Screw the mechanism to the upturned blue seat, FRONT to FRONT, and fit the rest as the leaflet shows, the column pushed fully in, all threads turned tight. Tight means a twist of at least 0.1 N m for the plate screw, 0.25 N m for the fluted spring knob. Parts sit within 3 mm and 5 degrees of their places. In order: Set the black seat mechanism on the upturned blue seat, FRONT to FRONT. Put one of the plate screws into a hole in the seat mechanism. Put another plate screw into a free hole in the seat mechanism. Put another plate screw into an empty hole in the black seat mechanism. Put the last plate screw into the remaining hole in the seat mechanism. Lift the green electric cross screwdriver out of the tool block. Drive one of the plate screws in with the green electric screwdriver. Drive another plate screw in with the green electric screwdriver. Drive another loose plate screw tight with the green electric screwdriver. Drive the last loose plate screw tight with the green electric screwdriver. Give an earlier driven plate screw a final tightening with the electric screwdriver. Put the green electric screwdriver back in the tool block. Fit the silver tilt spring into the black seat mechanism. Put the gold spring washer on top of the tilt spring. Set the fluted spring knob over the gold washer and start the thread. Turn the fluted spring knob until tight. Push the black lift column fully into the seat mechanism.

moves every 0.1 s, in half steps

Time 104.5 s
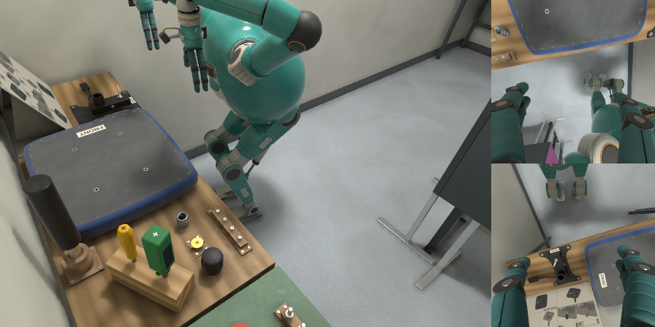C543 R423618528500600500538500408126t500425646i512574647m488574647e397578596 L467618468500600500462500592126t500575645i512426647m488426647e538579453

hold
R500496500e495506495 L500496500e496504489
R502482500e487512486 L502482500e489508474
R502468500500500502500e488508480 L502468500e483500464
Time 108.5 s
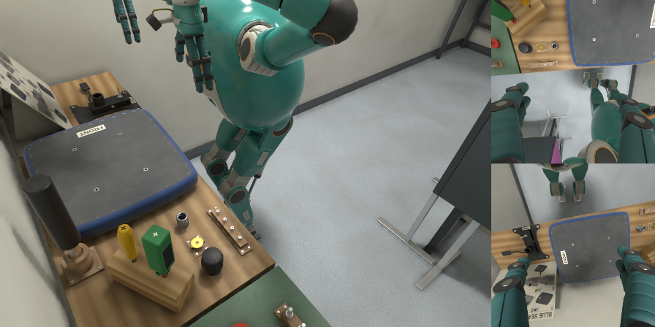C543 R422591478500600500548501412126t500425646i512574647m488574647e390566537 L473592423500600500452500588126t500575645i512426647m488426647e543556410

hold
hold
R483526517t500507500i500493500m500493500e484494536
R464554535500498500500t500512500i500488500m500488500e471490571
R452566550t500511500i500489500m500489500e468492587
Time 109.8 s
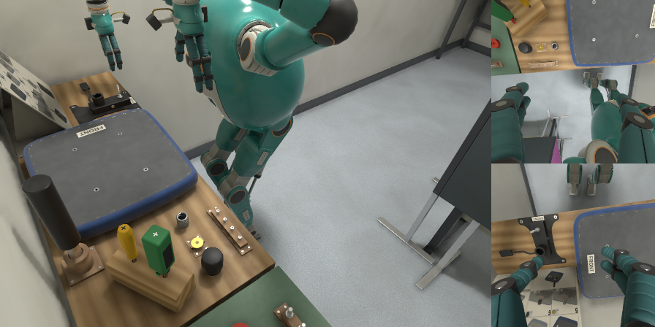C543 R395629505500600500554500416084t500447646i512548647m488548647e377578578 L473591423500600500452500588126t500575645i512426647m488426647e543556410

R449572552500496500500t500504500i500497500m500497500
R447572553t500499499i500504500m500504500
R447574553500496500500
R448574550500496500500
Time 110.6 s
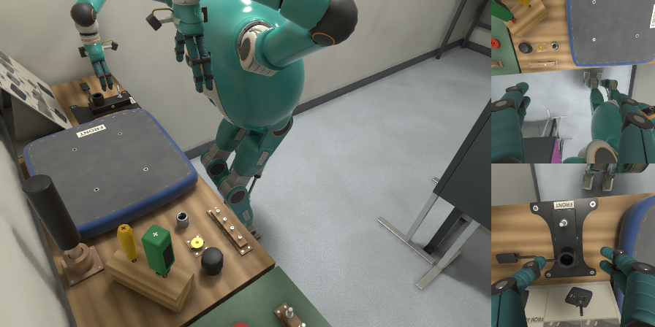C543 R374661526500600500558500419081t500450646i512549647m488549647e379593601 L473591423500600500452500588126t500575645i512426647m488426647e543556410

R486546513498498500500
R495526505
R498508502
hold
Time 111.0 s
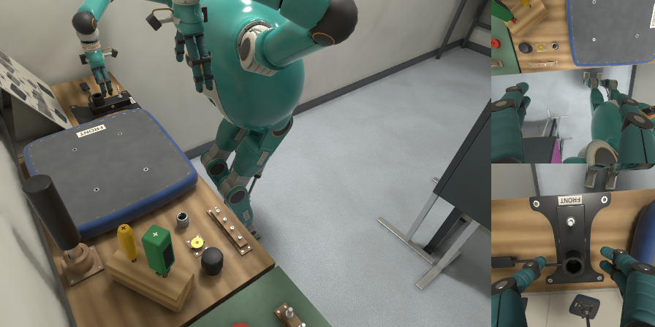C543 R372668528500600499559499419081t500450645i512549647m488549647e380596603 L473591423500600500452500588126t500575645i512426647m488426647e543556410

hold
R500530500t500506500i500496500m500496500
R500562500502500502500
R500566500i500496500m500496500
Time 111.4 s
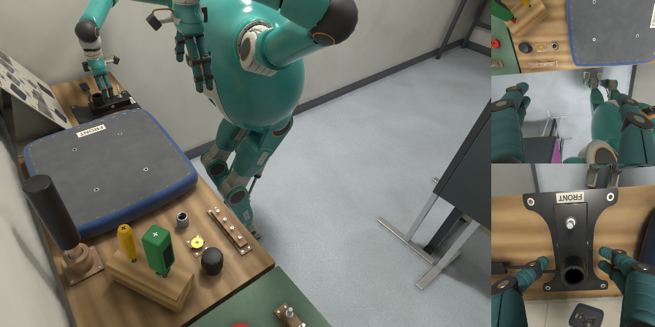C543 R372676528500600500559500419074t500455646i512546647m488546647e379599602 L473591423500600500452500588126t500575645i512426647m488426647e543556410

R498554500i500496500m500496500
R500542498t500501500i500495500m500495500e499516492
R500534500t500497500e499510494
R500522500i500495500m500495500
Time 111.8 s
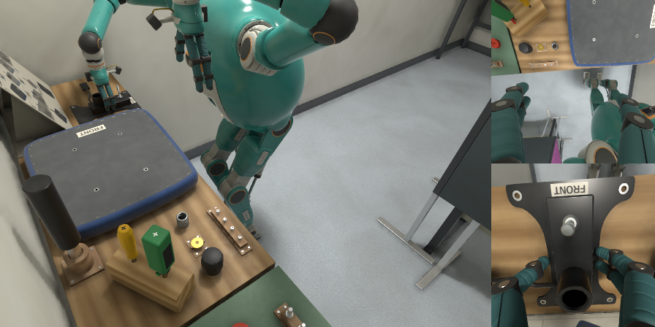C543 R372685528500600500559500419069t500455646i512541647m488541647e379603600 L473591423500600500452500588126t500575645i512426647m488426647e543556410

R500514500t500497500i500495500m500495500
Ri500495500m500495500
R500502500i500495500m500495500
Ri500495500m500495500
Ri500500499m500495500
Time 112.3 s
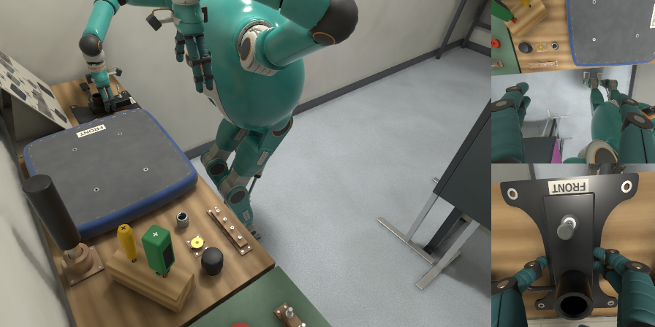C543 R372686528500600500559500419065t500453646i512537647m488534647e379605600 L473591423500600500452500588126t500575645i512426647m488426647e543556410

Ri500501500m500495500
Rt500505500i500496499m500497499
Rt500516499i500487498m500489498
Rt500529495i500478495m500480494
Rt500533491i500473493m500473492
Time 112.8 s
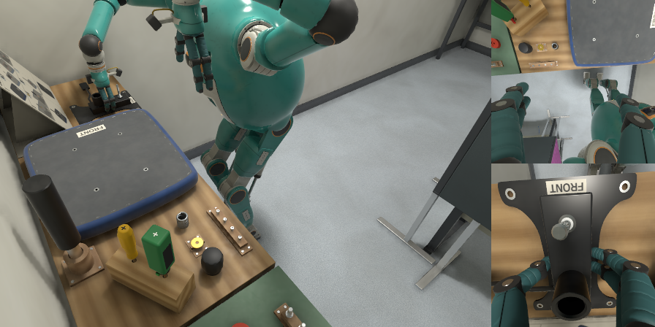C543 R372686528500600500559500419051t500463645i512532646m488530646e379605599 L473591423500600500452500588126t500575645i512426647m488426647e543556410

R498498502
R500492502t500533489i500470491m500471491
R500482502
R500466500
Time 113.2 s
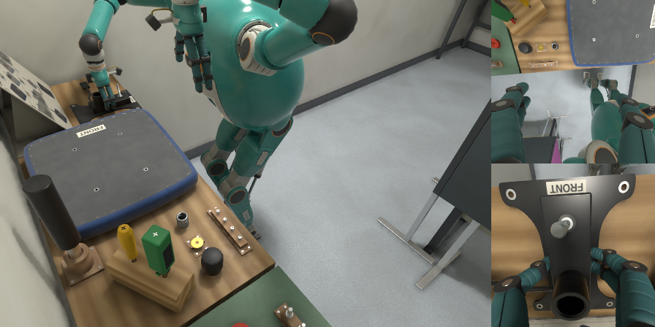C543 R371685529500600500559500419050t500463645i512531646m488529646e379604600 L473591423500600500452500588126t500575645i512426647m488426647e543556410

R499452496
R501436496
R500434498
R500444500
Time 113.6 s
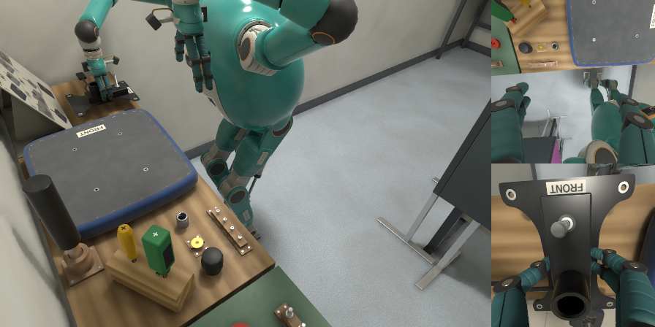C543 R371673528500600500559500419050t500463645i512531646m488529646e379599602 L473591423500600500452500588126t500575645i512426647m488426647e543556410

R502458500
R500474500
hold
hold
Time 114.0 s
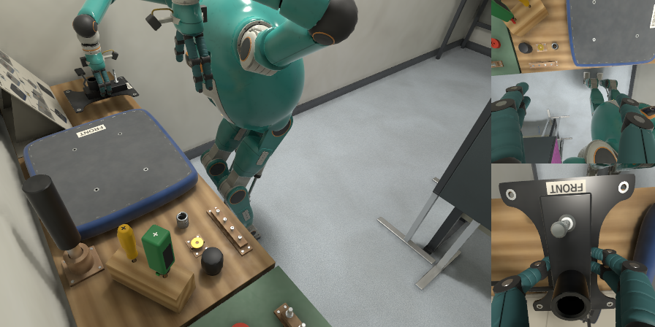C543 R371670528500600500559500419050t500463645i512531646m488529646e380597602 L473591423500600500452500588126t500575645i512426647m488426647e543556410

R519482484 Lt500496500i500504500m500504500
R541470470 Lt500488500i500512500m500512500
R555462459500492502500 Lt500488500i500512500m500512500
R561462456502482500500e486488458 Lt500490500i500511500m500511500
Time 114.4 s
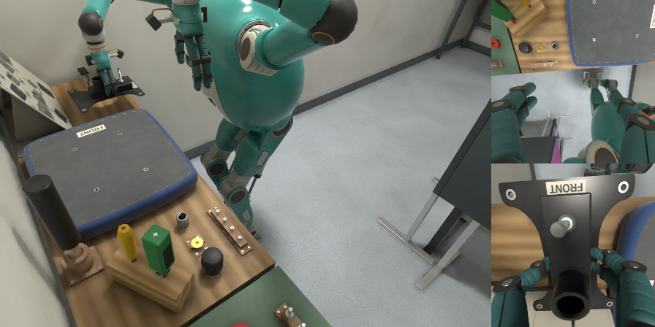C543 R380665522499600499562500422050t500463645i512531646m488529646e378596598 L473591423500600500452500588109t500564646i512438647m488438647e543556410

R563462454502472500500e486488448 Lt500493500i500511500m500511500
R560462452502466500500e487490443 Lt500494500i500511500m500511500
R556460449500464500500e489490439 Lt500495500i500511500m500511500
R556464449500464500500e491490432 Lt500494500i500511500m500511500
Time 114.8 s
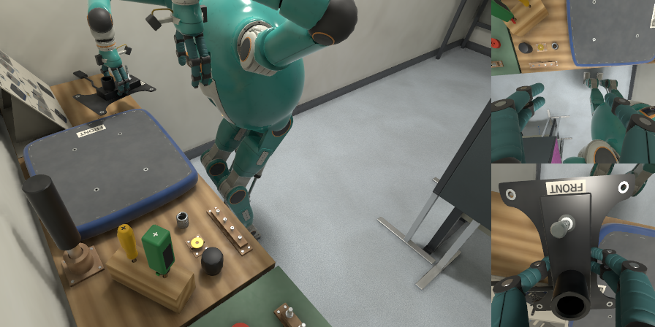C543 R393658511500600500580500440050t500463645i512531646m488529646e375595586 L473592423500600500452501588089t500556646i512450647m488450647e543556410

R553466445500464502500e493490430 Lt500493500i500511500m500511500
R550464442500462502500e496488425 Lt500492500i500511500m500511500
R548468440502462500500e500490423 Lt500491500i500512500m500512500
R543468435500464500500e505488420 Lt500491500i500512500m500512500
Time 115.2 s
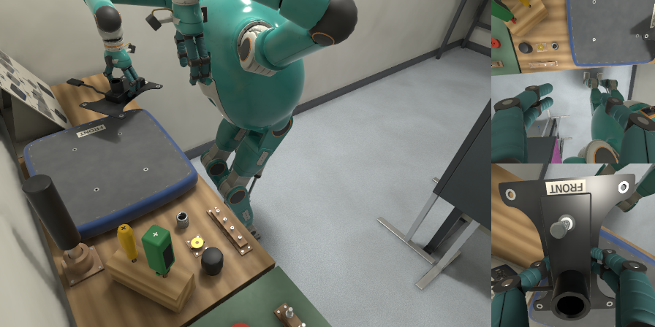C543 R404652498500600500594500466050t500463645i512531646m488529646e375593569 L473591423500600499452501588067t500547646i512463647m488463647e543556410

R538472432500464500500e509488419 Lt500491500i500512500m500512500
R531476429500464500500e514490420 Lt500492500i500505500m500505500
R522478425500464502500e518492421 Lt500489500i500506500m500506500
R514482422500464502500e522492425 Lt500488500
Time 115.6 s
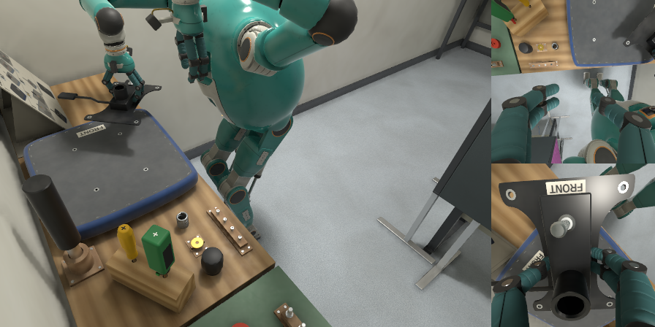C543 R411648482500600500600500493050t500463645i512531646m488529646e377592552 L473591423500600499452501588047t500536646i512472647m488472647e543556410

R504490422500464502500e524498430 Lt500488500
R493496420498464502500e525500436 Lt500492498i500508498m500508498
R482506424498464500500e524504445 Lt500496500i500501500m500501500
R474510428498464502500e525506449 Lt500498500
